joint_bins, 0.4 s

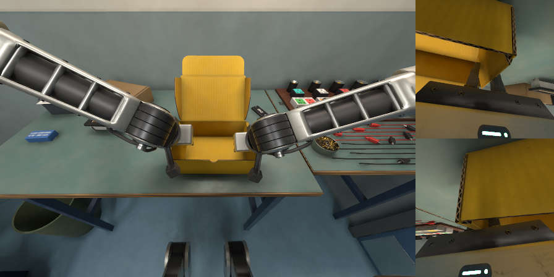R joints 103 38 -117 133 -130 79 -77, 411 -138 26, 56 -9 -82, 2 100 -9, 14. L joints 117 25 -125 131 -124 67 -66, 416 86 51, 59 -2 -81, 2 100 -1, 23. Torso joints 302. Base. Head -1 47. Camera 118 -1 375, 68 -1 -73, -2 -100 0

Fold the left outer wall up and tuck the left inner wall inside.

127 128 128 128 127 128 128 29 123 116 121 122 128 138 125 24 128 128 128 128 128 128
